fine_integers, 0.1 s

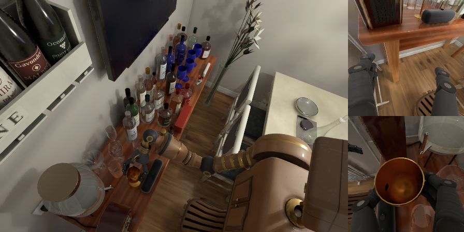R 620 25 987, 5 73 -68, 100 -7 0, 67, tips 0 -50 145, 23 33 146, 0 36 147, -23 38 147. L 317 253 853, 76 -40 -51, -44 -89 4, 126, tips 0 76 145, 23 -74 147, 0 -74 147, -23 -74 147. Camera 439 210 2006, 11 -51 -85, -91 -40 12
61965,2461,98734,-18047,-16898,-7858,6745,0,-4954,14488,2303,3254,14614,0,3560,14660,-2303,3779,14688,31688,25305,85255,24609,-5445,13882,12610,0,7575,14485,2303,-7410,14652,0,-7410,14652,-2303,-7410,14652

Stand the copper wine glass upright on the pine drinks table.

61947,2435,98690,-18047,-16891,-7844,7094,0,-5154,14488,2303,3554,14614,0,3860,14660,-2303,4079,14688,31710,25320,85251,24613,-5444,13878,12610,0,7575,14485,2303,-7410,14652,0,-7410,14652,-2303,-7410,14652
